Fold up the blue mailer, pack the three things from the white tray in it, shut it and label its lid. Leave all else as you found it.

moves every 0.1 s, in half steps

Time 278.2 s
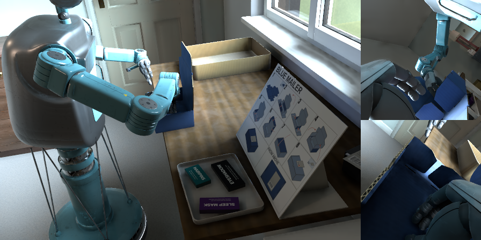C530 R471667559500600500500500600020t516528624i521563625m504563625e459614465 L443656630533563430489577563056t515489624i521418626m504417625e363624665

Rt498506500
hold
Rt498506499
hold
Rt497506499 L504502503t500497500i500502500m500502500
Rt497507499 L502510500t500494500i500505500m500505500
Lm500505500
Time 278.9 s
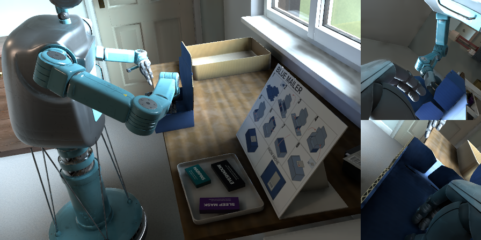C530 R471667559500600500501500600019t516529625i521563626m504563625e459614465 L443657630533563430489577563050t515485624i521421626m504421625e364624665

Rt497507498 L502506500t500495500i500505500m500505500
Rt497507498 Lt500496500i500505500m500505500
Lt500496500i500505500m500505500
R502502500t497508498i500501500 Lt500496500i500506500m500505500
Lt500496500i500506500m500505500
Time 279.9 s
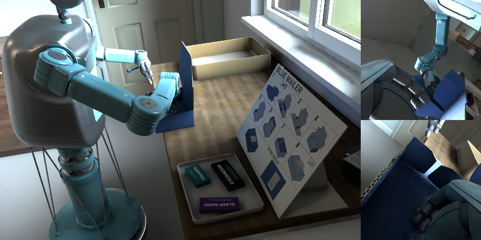C530 R471667559500600500500500600017t515531624i521564625m504563625e459614465 L443657630533563430489577563021t515473624i521438626m504436625e364625665

Rt500499500 Lt500495500i500506500m500505500
Ri501500500 Lt500495500i500506500m500505500e500512490
Lt500495500i500507500m500505500e499532473
Lt500495500i500507500m500505500e500546461
Lt500495500m500505500e505550456
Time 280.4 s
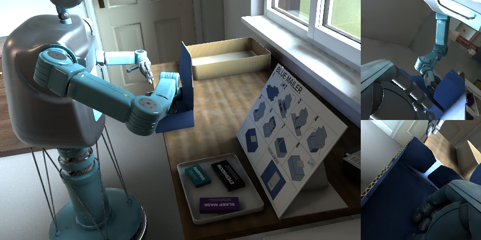C530 R471667559500600500500500600018t515531624i522563625m504563625e459614465 L443657630533563430489577563005t515465625i521448626m504444626e363630660

Lt500495500m500505500e510550453
R498506500 L500502500t500495500m500505500e511542457
R496518497i499500500 L496510499t500495500e504524472
R495526497t501500500 L495522497498498500500t500498499i500501499m500501499
L495540493t500492498i500505498m500503499
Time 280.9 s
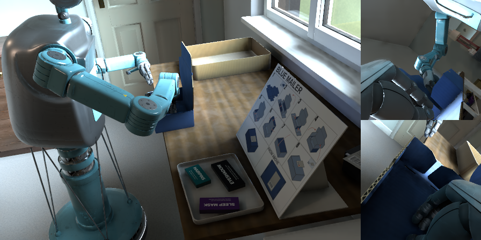C530 R471667559501600501500499600018t514530624i521563625m504563625e459614465 L442660630534562429489577563000t515460625i521449625m504449625e365639651

R497528495t502500501 L496550489498498500500t501489496i500508497m500504498
L499544484t500496499i500503499m500501500
L502530478500498500500
Rt503500501 L508516471
L509510467t501493498i499507498m500502499
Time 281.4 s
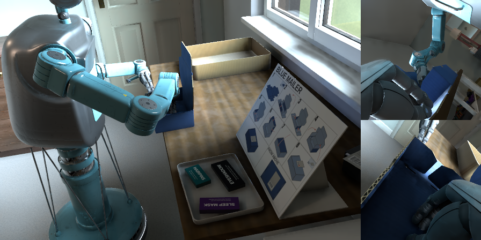C530 R471667559501600500500500600017t514531624i521563625m504563625e459614465 L442668624535561429488578562000t514456623i522448626m504450625e365642646

L508504469t502487495i498512495m500505497
L506496479504500501500t503484493i498515493m500507496
Rt504499500 L506486489506500501500t502488494i499512494m501506497
L507476497508500502500t502495497i500506497m501502499
Ri501501500 L508472500510500502500t501502500i501501500m500500501
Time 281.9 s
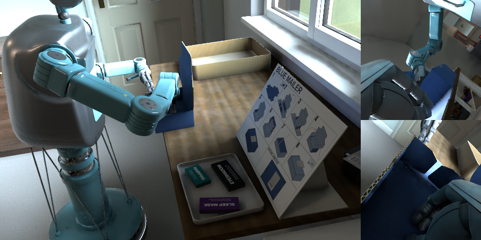C530 R471667560501600500500500600018t514530624i521563625m504563625e459614465 L444665620534565432488574566000t514457623i521449625m504451625e363642646

Rt504500501 L511472498512500502500
L513470497514500503500
Rt504500501i500501501 L513470495516500503500m500500499e497482524
L510470492516500503500
Rt504499501 L507468487516500503500
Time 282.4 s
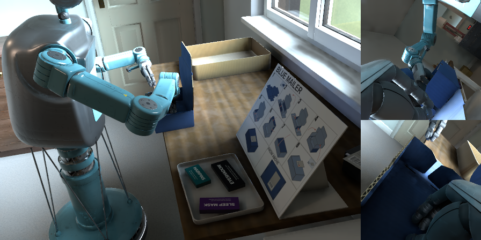C530 R471667559501600500500500600018t515530624i521563625m504563625e459614465 L446657619532575442486564575000t514458623i522449626m504450625e363639651

L505468485516500503500i499502499
L506466481518500504500
Rt505499501 L507464477520500504500
L508462471524500505500t501498499
Ri499501501 L510462463527500506500
